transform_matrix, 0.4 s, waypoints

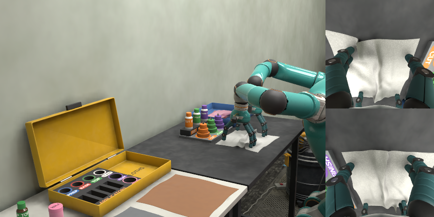R 383 152 20, 6 0 -100, -100 0 -6, 120, tips 0 -69 145, 12 69 147, -12 67 147. L 376 326 21, 7 1 -100, 100 0 7, 119, tips 0 68 145, 12 -65 147, -12 -72 146. Base. Camera -273 1893 597, 54 -81 -24, -83 -55 -3
right matrix: -0.001 -0.998 0.056 0.383 -1.000 0.001 0.002 0.152 -0.002 -0.056 -0.998 0.020; gripper: 0.120; thumb: 0.000 -0.069 0.145; index: 0.012 0.069 0.147; middle: -0.012 0.067 0.147
left matrix: 0.002 0.998 0.065 0.376 1.000 -0.002 0.006 0.326 0.006 0.065 -0.998 0.021; gripper: 0.119; thumb: 0.000 0.068 0.145; index: 0.012 -0.065 0.147; middle: -0.012 -0.072 0.146
base: 0.000 0.000 0.000

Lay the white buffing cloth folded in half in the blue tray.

right matrix: 0.000 -0.998 0.062 0.373 -1.000 0.000 0.002 0.153 -0.002 -0.062 -0.998 0.017; gripper: 0.126; thumb: 0.000 -0.070 0.145; index: 0.012 0.073 0.146; middle: -0.012 0.071 0.146
left matrix: 0.003 0.998 0.065 0.364 1.000 -0.003 0.006 0.326 0.006 0.065 -0.998 0.019; gripper: 0.126; thumb: 0.000 0.071 0.145; index: 0.012 -0.072 0.146; middle: -0.012 -0.075 0.145
